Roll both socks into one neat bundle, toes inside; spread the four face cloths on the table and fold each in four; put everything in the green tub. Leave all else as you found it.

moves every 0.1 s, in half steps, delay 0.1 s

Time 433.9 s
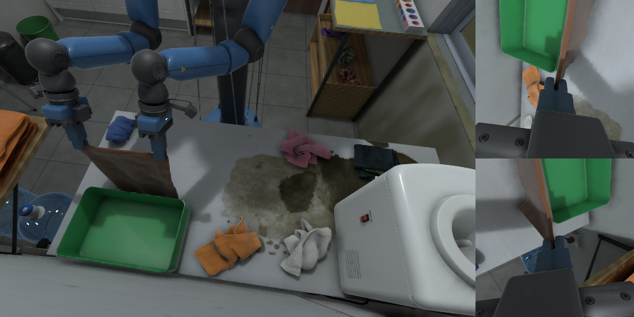C563 R395641331493589455486454412004e431619426 L451640322493589454515546587004e514611401

R512564579518500497500 L515566577520500496500
R510566573516502497500 L513568575518500497500
R510568569516502499500 L512570573516500497500
R512570569516500499500 L514572571516498497500
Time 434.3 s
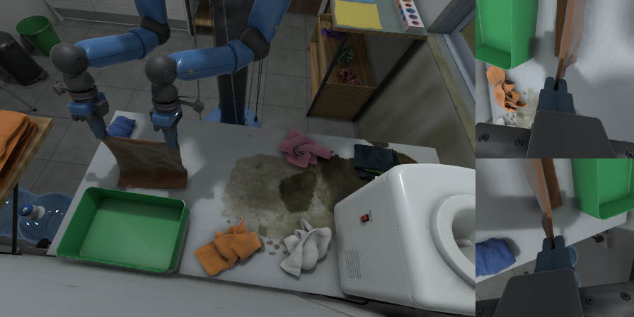C563 R397653346495594465485465408004e435620435 L454653337494594465516535592004e518614406

R511572567514500499500 L514572569514500497500
R509572566512500500500 L511574567512500498500
R509572566512500498500 L511574567514500497500
R509570566514500497500 L511574567514500497500
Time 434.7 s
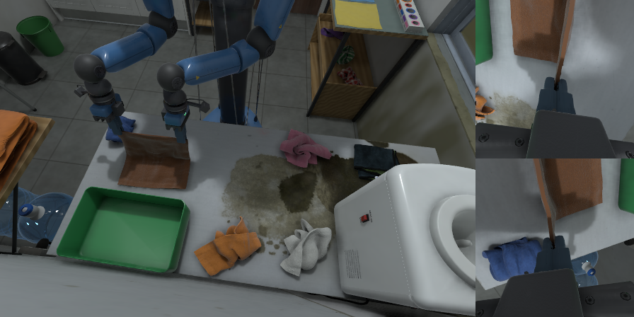C563 R400669360496597475485475404004e440621445 L456669352496597475516526595004e524617413

R509570566514500499500 L513574567514500497500
R509570564514500499500 L512572563514500499500
R509558553510500498500 L510560553510500498500
R506544540 L509546543506500499500
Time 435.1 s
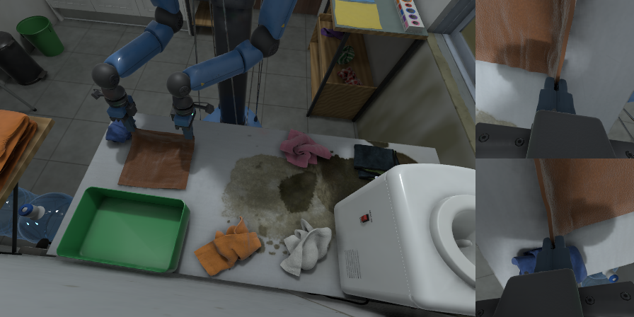C563 R402687376498599486484486402004e445621453 L459686367498599486516514598004e528619418

R505540536504500501500 L507542537504500499500
R505538534504500501500 L507540533504500499500
R503532528 L505532527504500499500
R502522518502500500500 L504524522
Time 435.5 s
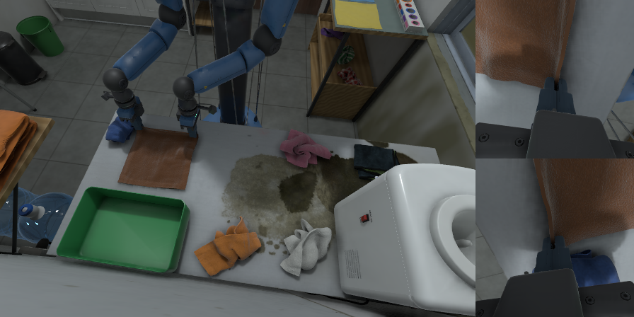C563 R403694383499599489484489402004e447620456 L460694374498599488516512598004e530619419

R502510510
L503504504
hold
hold
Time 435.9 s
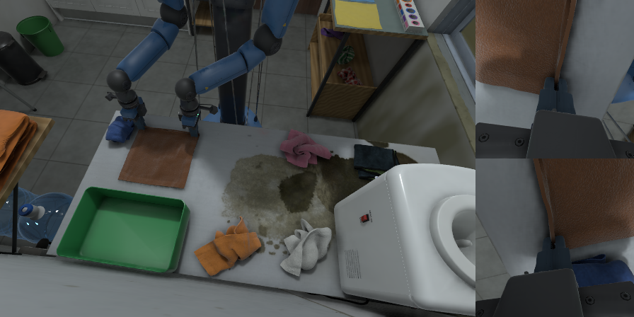C563 R404697386499599490484490402004e447620457 L461698377498599489517511598004e530619420

R499498504502502502531 L502496502504500499530
R500496508504502501500 L503494504506498499500
R499498506504500501500 L502496502
R498498502 L502498500
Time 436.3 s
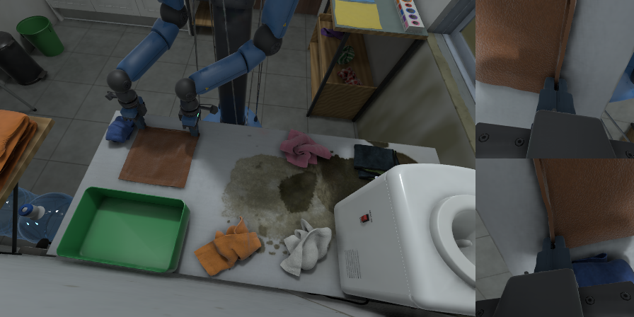C563 R404697386499600491484491402004e447620457 L461697377498600491516509598004e530619420

R500494502 L500494500
R500490502 L500490502
hold
hold
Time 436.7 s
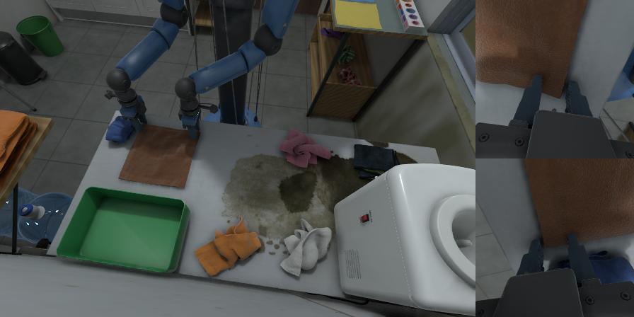C563 R404696387498600492484492402035e448620457 L461696378499600492516508598034e530619420

hold
R504502499 L500500498
R508504498 L500504498
R512508498 L502508498500502500500
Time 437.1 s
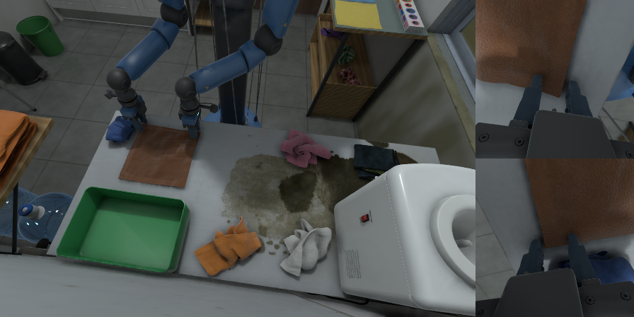C563 R404696387498600492484492402035e448620457 L461696377499600492516508598034e530619420

R511510496498500498500 L502512498
R507512496 L502512498
R502510500 L500508498
L500504500
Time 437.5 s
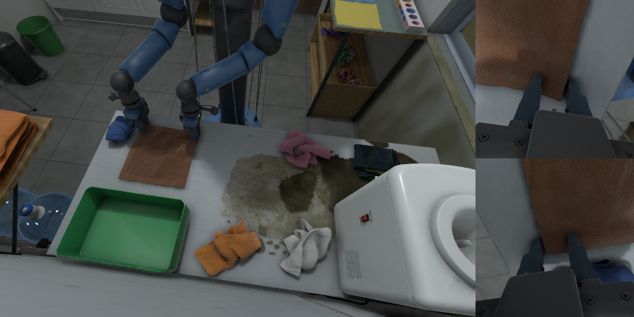C563 R406698386499600491484491402035e447620457 L462698377499600492517508598034e530619419

hold
hold
R500502500500500500466 L500502500500500500466
hold
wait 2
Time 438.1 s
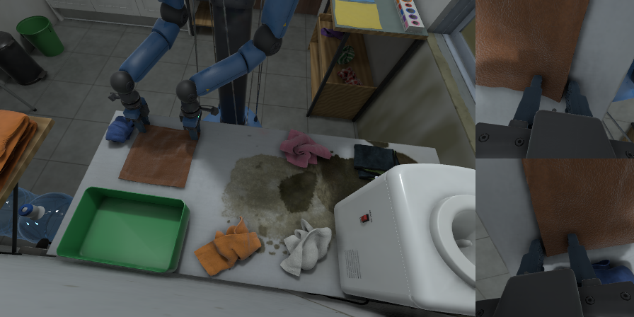C563 R406698386499600491484491402034e447620457 L462699377498600491517509598034e530619419

hold
hold
hold
R500506500502500500500
